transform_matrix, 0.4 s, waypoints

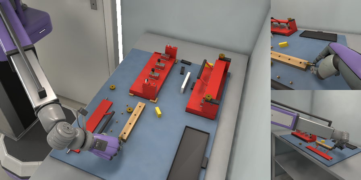R 730 -190 52, -6 62 -79, 100 7 -2, 0, tips 15 38 122, 16 63 122, 7 33 76, -8 29 69, -17 31 61. Base. Camera 1029 -627 820, -33 64 -69, 89 46 0
matrix: -0.046 0.997 -0.056 0.730 0.784 0.071 0.616 -0.190 0.619 -0.015 -0.785 0.052; gripper: 0.000; thumb: 0.015 0.038 0.122; index: 0.016 0.063 0.122; middle: 0.007 0.033 0.076; ring: -0.008 0.029 0.069; little: -0.017 0.031 0.061
base: 0.000 0.000 0.000

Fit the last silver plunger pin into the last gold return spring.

matrix: 0.006 1.000 0.002 0.724 0.781 -0.006 0.624 -0.174 0.624 -0.002 -0.781 0.053; thumb: 0.016 0.044 0.120; index: 0.016 0.059 0.121; middle: 0.007 0.033 0.077; ring: -0.008 0.029 0.068
